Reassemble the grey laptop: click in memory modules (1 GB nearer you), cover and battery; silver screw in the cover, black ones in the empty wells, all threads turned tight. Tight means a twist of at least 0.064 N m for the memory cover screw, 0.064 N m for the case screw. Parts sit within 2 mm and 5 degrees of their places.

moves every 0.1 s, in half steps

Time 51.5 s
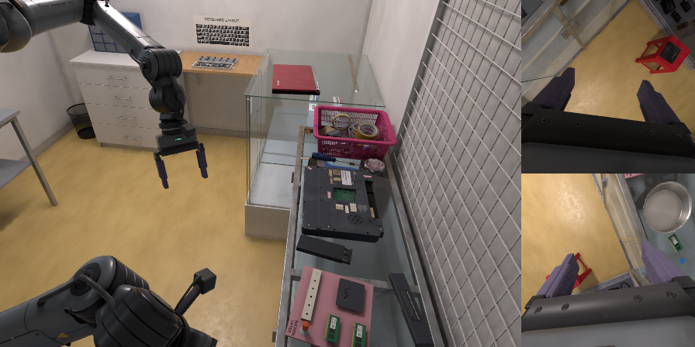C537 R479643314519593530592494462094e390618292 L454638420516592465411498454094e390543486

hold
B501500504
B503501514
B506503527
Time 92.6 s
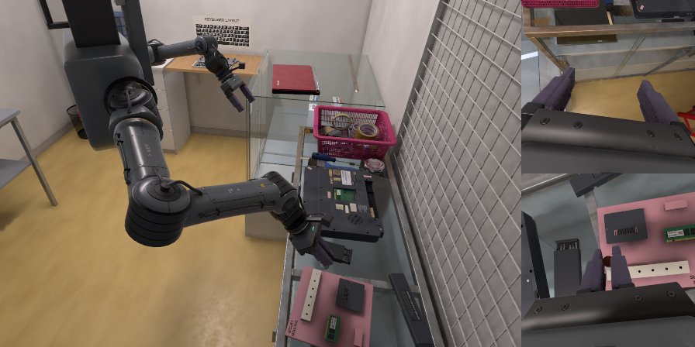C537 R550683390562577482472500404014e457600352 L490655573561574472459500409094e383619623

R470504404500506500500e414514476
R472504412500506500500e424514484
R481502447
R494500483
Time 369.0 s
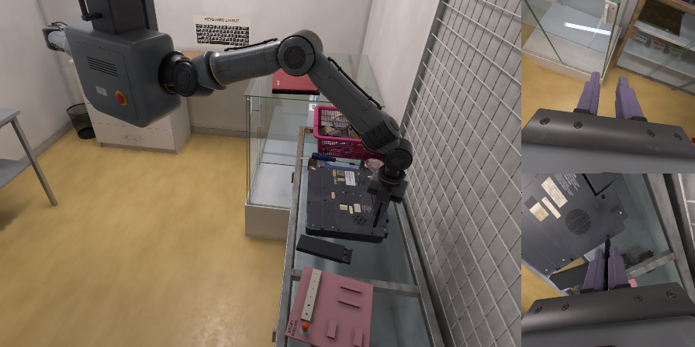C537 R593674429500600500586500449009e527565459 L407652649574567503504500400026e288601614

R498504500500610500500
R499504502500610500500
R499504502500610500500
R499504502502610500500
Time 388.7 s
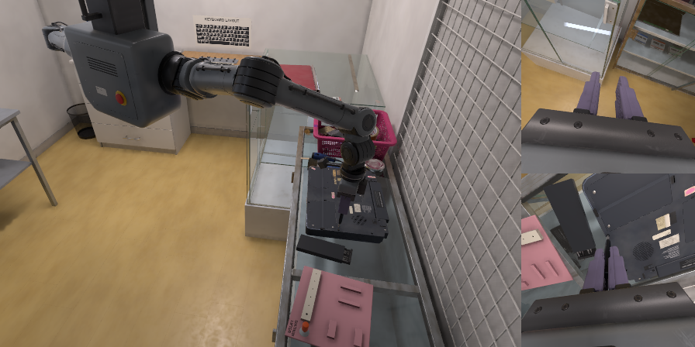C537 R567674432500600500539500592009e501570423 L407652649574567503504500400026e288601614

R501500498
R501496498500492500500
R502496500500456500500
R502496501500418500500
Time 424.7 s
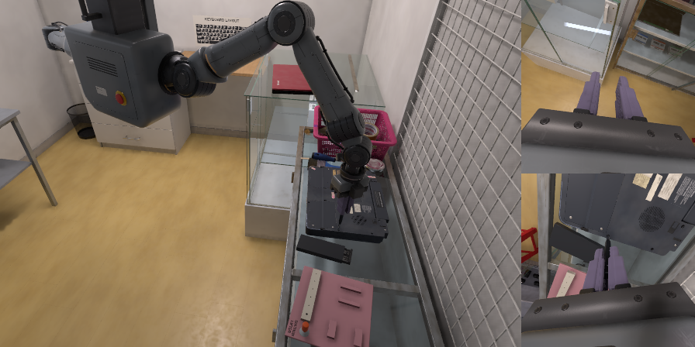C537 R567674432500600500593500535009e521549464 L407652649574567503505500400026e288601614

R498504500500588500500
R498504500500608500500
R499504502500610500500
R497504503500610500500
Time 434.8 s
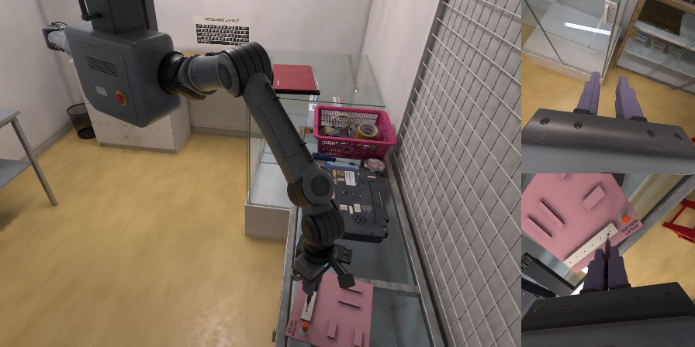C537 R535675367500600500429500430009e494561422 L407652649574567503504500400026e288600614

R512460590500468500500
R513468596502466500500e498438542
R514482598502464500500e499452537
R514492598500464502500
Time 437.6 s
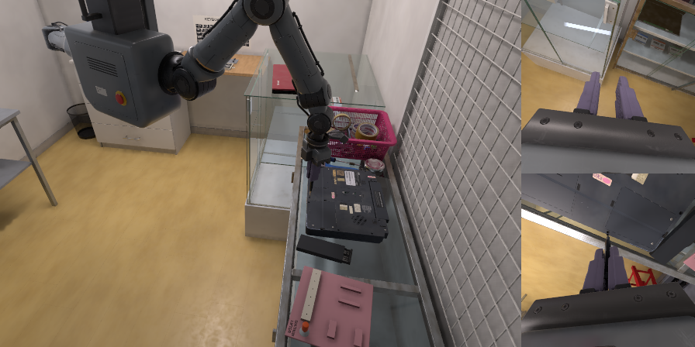C537 R547669466500600500543500410009e505534460 L407652649574567503505500400026e288601614

R497520495
R497522497
R500516498
R498510500
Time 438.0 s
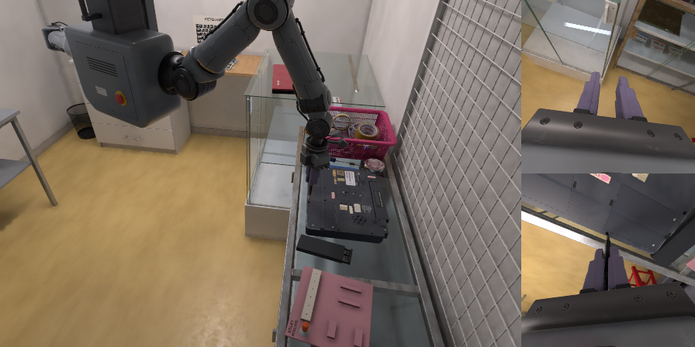C537 R547673465500600500543500410009e508537459 L407652649574567503505500400026e288601614

hold
R499502502
hold
hold
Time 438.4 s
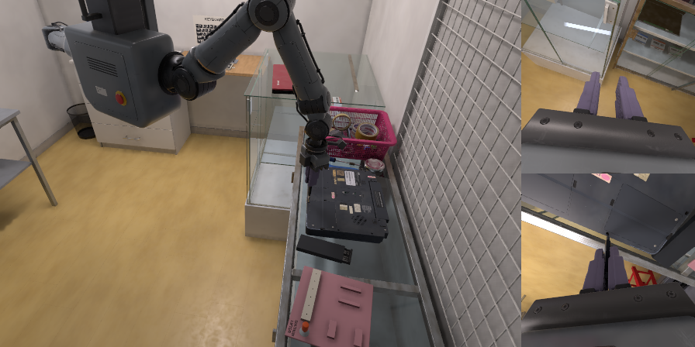C537 R546674465500600500543500410009e508537459 L407652649574567503505500400026e288601614

hold
hold
hold
R500498502
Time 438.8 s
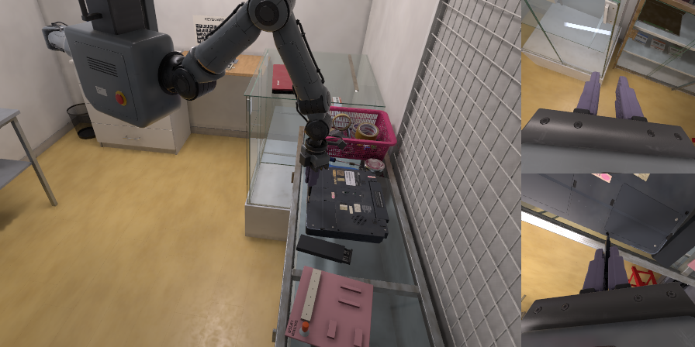C537 R546674465500600500543500410009e508537459 L407652649574567503505500400026e288601614

R501498506
hold
R499500504
hold
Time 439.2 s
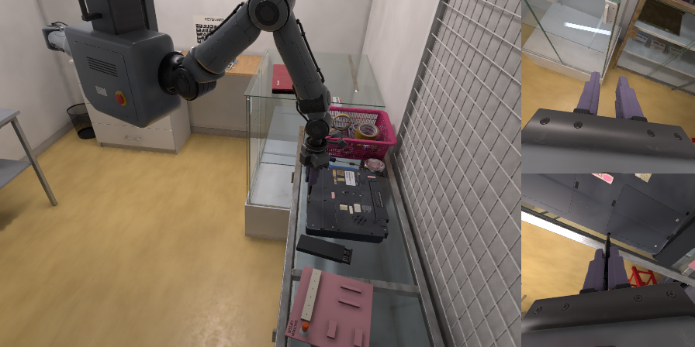C537 R546674466500600500543500410009e508537459 L407652649574567503505500400026e288601614

hold
hold
hold
hold
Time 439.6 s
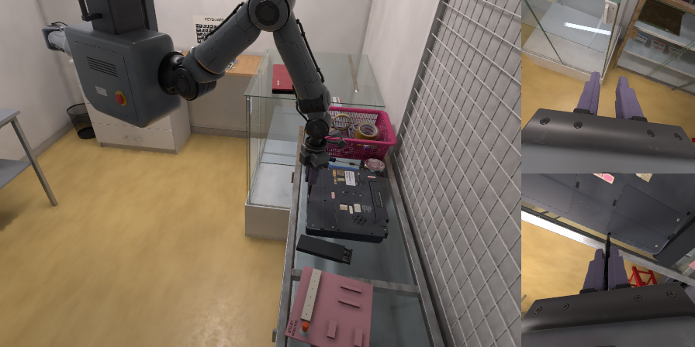C537 R546674466500600500543500410009e508537459 L407652649574567503504500400026e288601614

R500502500
R502504500
hold
hold
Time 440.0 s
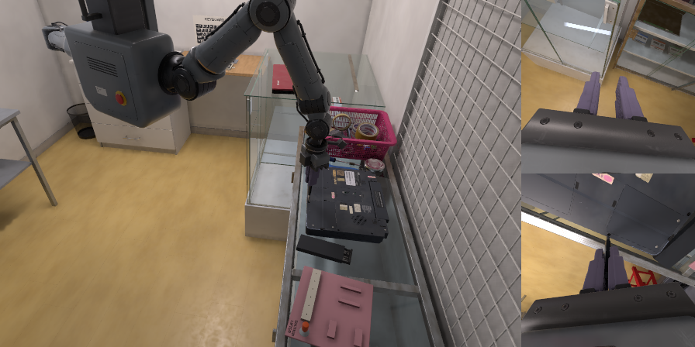C537 R547674466500600500543500410009e509538459 L407652649574567503505500400026e288601614

R500500498
R501500496
hold
R501500498
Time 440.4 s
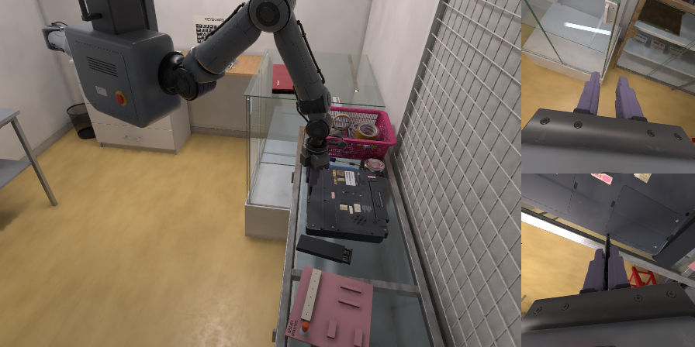C537 R547674466500600500543500410009e509538459 L407652649574567503505500400026e288601614

R503498497
R503496495
hold
R501500498
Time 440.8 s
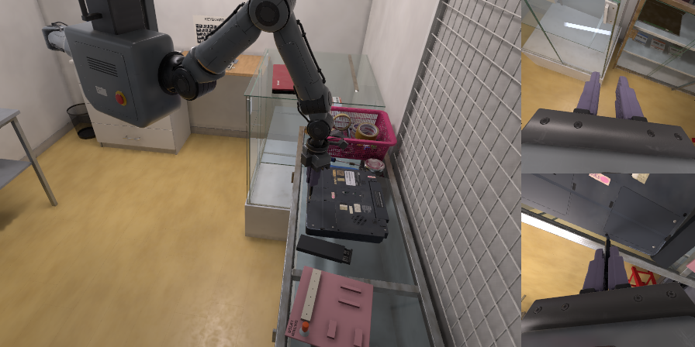C537 R547674465500600500543500410009e508538459 L407652649574567503504500400026e288601614

hold
R500500500
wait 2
R499500502
R499502502
R499502502
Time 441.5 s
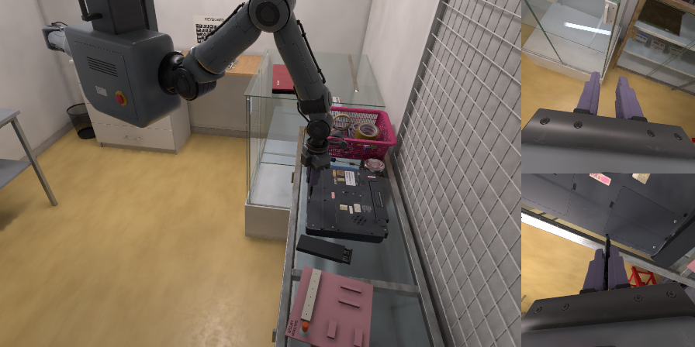C537 R547674465500600500543500410009e509538459 L407652649574567503505500400026e288601614

R497502503
R497504503
R499506502
hold
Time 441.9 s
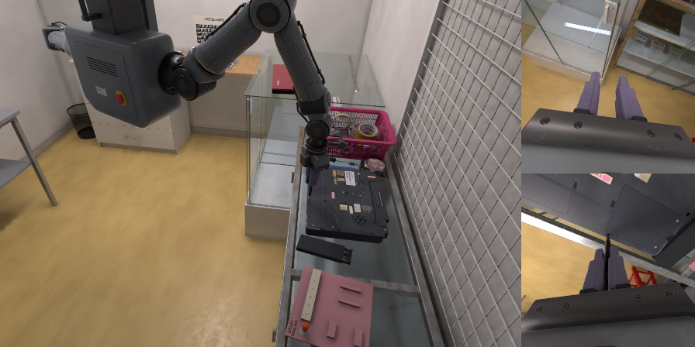C537 R547675466500600500543500410009e509538459 L407652649574567503505500400026e288601614

hold
hold
R498504500500544500500
R498504500500590500500
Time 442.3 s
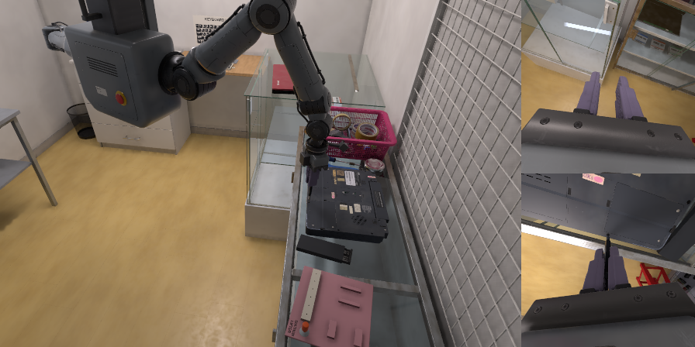C537 R547675466500600500521500402009e509539457 L407652649574567503504500400026e288601614

R498504500500606500500
R498504500500608500500
R500504500498608500500e498514476
R500504500498608500500
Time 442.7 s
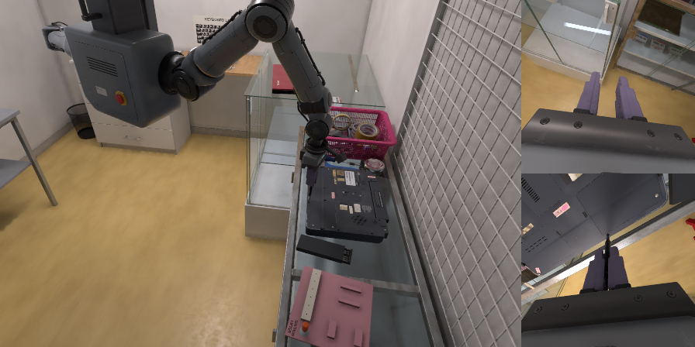C537 R547675466500600500452500412009e507541451 L407652649574567503504500400026e288601614

R500504500500608500500
R500504500500608500500
R500504500500608500500
R500504500500608500500
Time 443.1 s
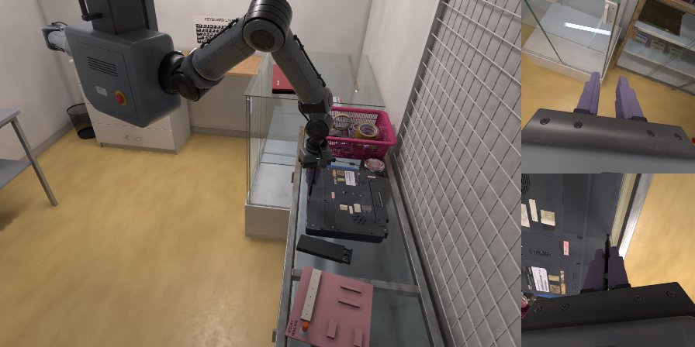C537 R547675466500600500401500486009e506545444 L407652649574567503504500400026e288601614

R500504500500610500500
R500504500500610500500e497516480
R500504498500608500500
R500504498500608500500
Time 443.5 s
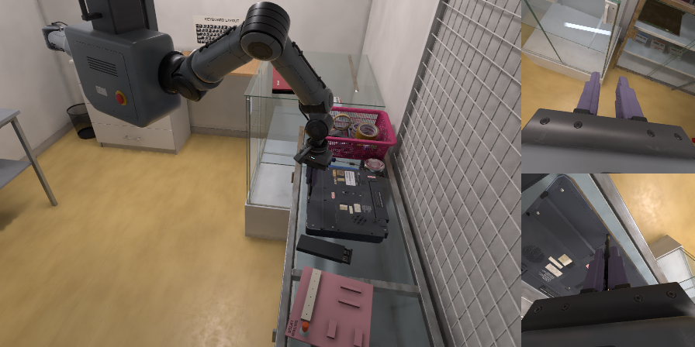C537 R547675466500600500422500563009e504548439 L407652649574567503504500400026e288600614

R500504498500608502500
R500504498500608502500
R498504499500608500500
R498504499500600500500
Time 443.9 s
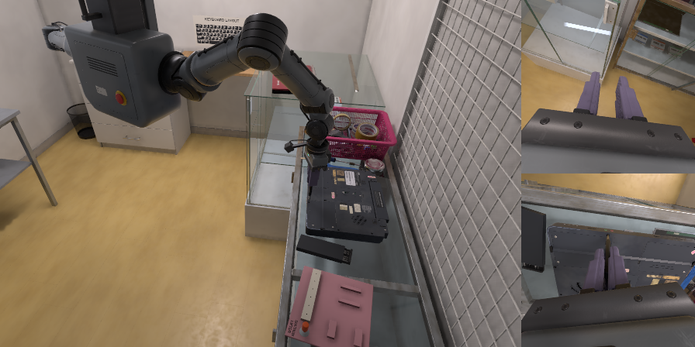C537 R548675466500600500484500599009e503553434 L407652649574567503504500400026e288600614

R498504499500562500500
R498504500500522500500
hold
hold
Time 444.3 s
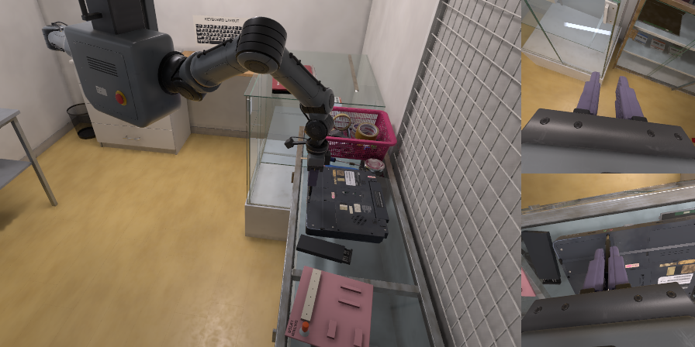C537 R548675466501600500511500599009e502554433 L407652649574567503505500400026e288600614

R500500500
R500496500500492502500
R500496500500454500500
R502496500500414500500
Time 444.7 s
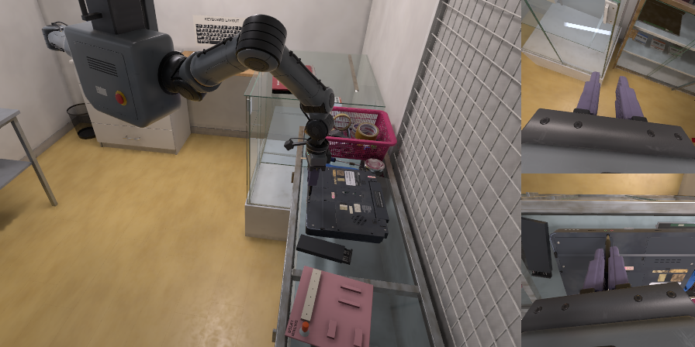C537 R547674466500600500486500599009e502553434 L407652649574567503504500400026e288600614

R500498502500398500500
R500500500500396500500
R498500500500394500500e506478525
R500500500500392500500
